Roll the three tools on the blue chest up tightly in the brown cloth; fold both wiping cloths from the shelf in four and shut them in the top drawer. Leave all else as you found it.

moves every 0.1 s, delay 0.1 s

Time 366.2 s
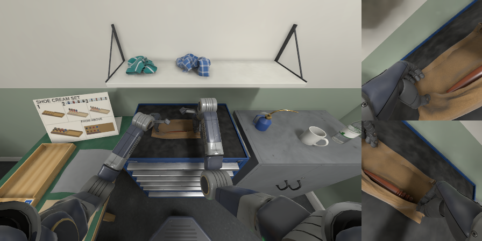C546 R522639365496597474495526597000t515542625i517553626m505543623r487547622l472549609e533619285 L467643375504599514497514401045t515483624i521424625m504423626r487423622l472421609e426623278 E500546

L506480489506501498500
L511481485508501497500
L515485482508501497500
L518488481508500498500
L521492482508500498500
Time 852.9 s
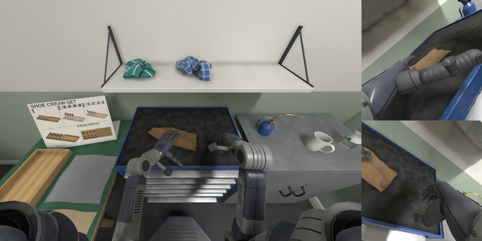C546 R550625324496599511517490598038t515520625i521573625m504574625r488574621l472576609e549637243 L488649337520592533458539418096t622499532i526357597m504347602r482355597l460377585e462634225 E500546

hold
hold
L499500500
hold
hold
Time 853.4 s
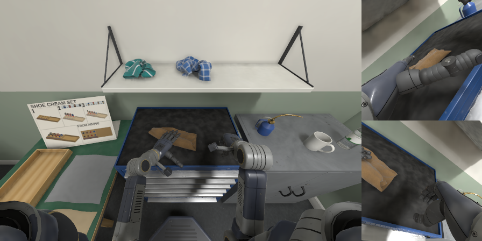C546 R550625324496599511517490598038t515520625i521573625m504574625r488574621l472576609e549637244 L488649337521592533458539418096t622499532i526357597m504347602r482355597l460377585e462634226 E500546

L499500499
L499503499
L500506498
L500506498
L499506498
L499507499
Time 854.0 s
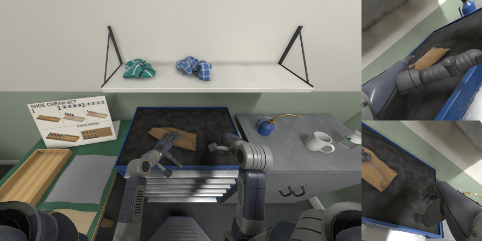C546 R550625324496599511517490598038t515520625i521573625m504574625r488574621l472576609e549637244 L488652337521592533458539418096t622499532i526357597m504347602r482355597l460377585e463634225 E500546

L500507499
L500507499
L500507499
L500507499
L500506499
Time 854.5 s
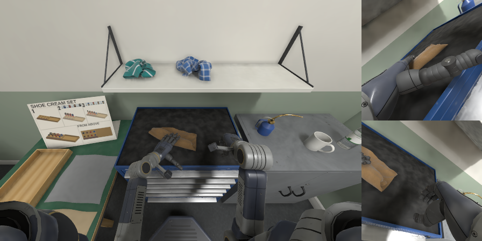C546 R550625324496599511517490598038t515520625i521573625m504574625r488574621l472576609e549637244 L488656337521592534458539418096t622499532i526356596m504347602r482355597l460377585e464633224 E500546

L501505500
L502505502499499500500
L503504504499498500500
L503504504499498501500
L503504503
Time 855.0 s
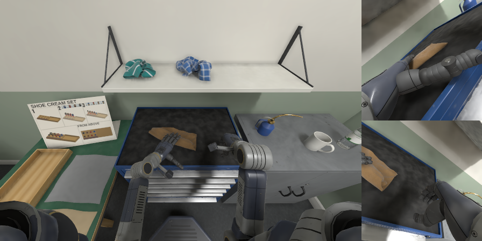C546 R550625324496599511517490598038t515520625i521573625m504574625r488574621l472576609e549637244 L489657339520591535460541418096t622499532i526355595m504346601r482354596l460376584e463634225 E500546

L503504503498499501500
L503504503498498501500
L503504503
L503504504498499501500
L503504504
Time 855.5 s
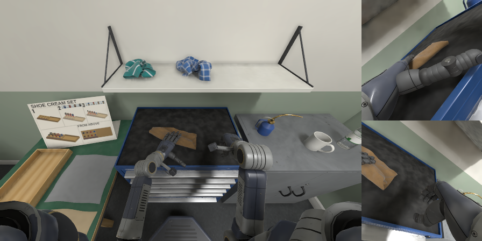C546 R550625324496599511517490598038t515520625i521573625m504574625r488574621l472576609e549637244 L490657341518592536462540417096t622499532i526355595m504346601r482355596l460375583e461635227 E500546

L503504503499498500500e499501504
L503504503e500501504
L503504503498499501500
L503505503498499501500
L503505503498498500500
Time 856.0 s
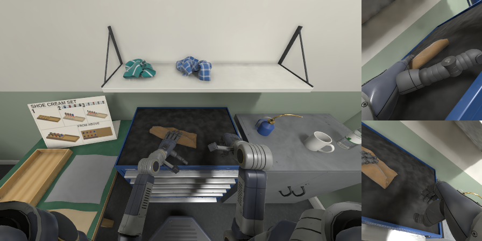C546 R550625324496599511518490598038t515520625i521573625m504574625r488574621l472576609e549637244 L492658344516591537464541416096t622499532i526355595m504347602r482355597l460375582e459635230 E500546

L503504503498498500500
L503504504
L503504504498499501500
L503504503498498501500
L502505502
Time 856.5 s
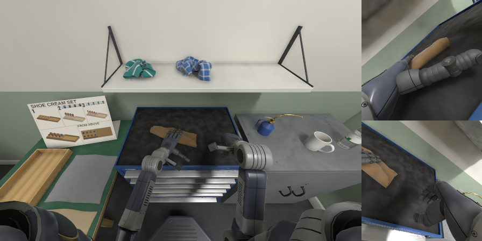C546 R550625324496599511517490598038t515520625i521573625m504574625r488574621l472576609e549637244 L494658347515592537467540415096t622499532i526355595m504347602r482355597l460375582e454636234 E500546

L502507501498499501500e506500502
L502506502499498500500e526498498
L503505504e524497500
L503504504498499501500e516497503
L502505504498498501500e514498503
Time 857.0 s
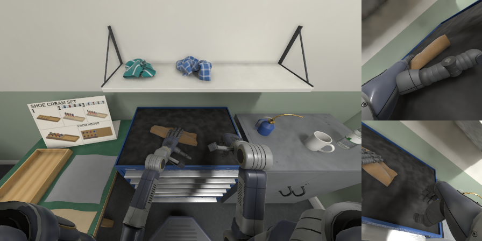C546 R550625324496599511518489598038t515520625i521573625m504574625r488574621l472576609e549637244 L495659350514591538469541414096t622499532i526355595m504347602r482355597l460376583e461636235 E500546

L503505504
L503505503498499501500
L503505503498498501500
L503505503
L502505503499499501500
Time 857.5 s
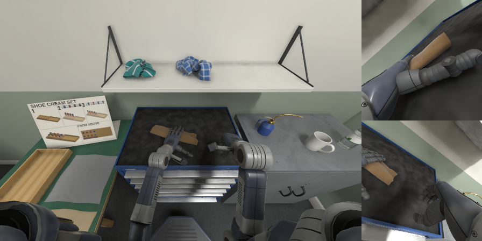C546 R550625324496599511518490598038t515520625i521573625m504574625r488574621l472576609e549637244 L496659353512592538472540413096t622499532i526355595m504347602r482355597l460376584e468634236 E500546

Li501502502
Li501502502
hold
hold
hold
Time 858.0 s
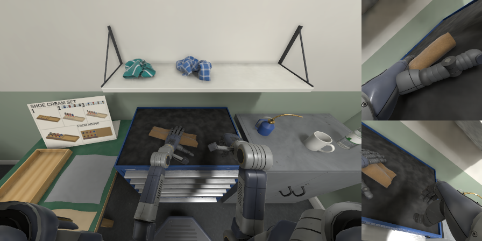C546 R550625324496599511517490598038t515520625i521573625m504574625r488574621l472576609e549637244 L497660353511592538472540413096t622499532i527357597m504347602r482355597l460377585e470634236 E500546

hold
Li499500500
L499498500
L499492500i499499500
L499486498
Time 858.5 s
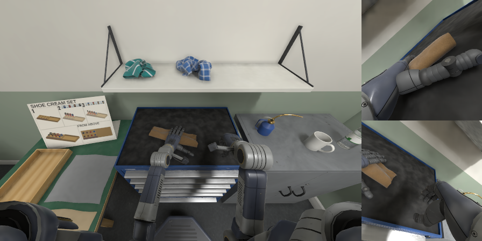C546 R550625324496599511517490598038t515520625i521573625m504574625r488574621l472576609e549637244 L497659353511592537472539412096t622499532i526357597m504347602r482355597l460377585e471634236 E500546

L499484495
L498487491i501500500
L496491488500500499500i501499498
L494493487499501498500
L493495486
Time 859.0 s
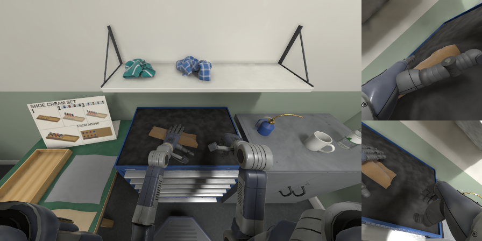C546 R550625324496599511517490598038t515520625i521573625m504574625r488574621l472576609e549637244 L495653350512592537472539412096t622499532i527356597m504347602r482355597l460377585e467634234 E500546

L493496485500501499500i500497496
L495497485500501498500
L494497486
L494499485499501499500
L495500488
